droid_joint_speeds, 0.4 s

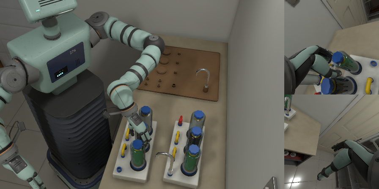R joints 39 74 10 109 114 -123 68, 471 -402 1127, 0 0 -100, 100 0 0, 81, tips 13 -10 103, 18 89 104, 3 90 105. L joints 98 30 -75 90 88 -100 114, 548 -30 1016, 0 0 -100, -100 -1 0, 46, tips 13 -10 105, 16 -71 105, 3 -68 105. Torso joints 242. Base. Camera 951 -449 1906, -45 50 -74, 74 67 0

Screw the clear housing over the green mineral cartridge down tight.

[0.01, 0.02, -0.01, 0.02, 0.01, 0.00, 0.03, 0.00, 0.000, 0.000, 0.000, 0.000, 0.000, 0.000, 0.000, 0.000, 0.000, 0.02, -0.11, 0.01, -0.15, -0.02, 0.03, -0.05, 0.42, 0.000, 0.000, 0.000, 0.001, 0.012, 0.001, 0.000, 0.000, 0.000, 0.000, 0.001, 0.001, 0.001]
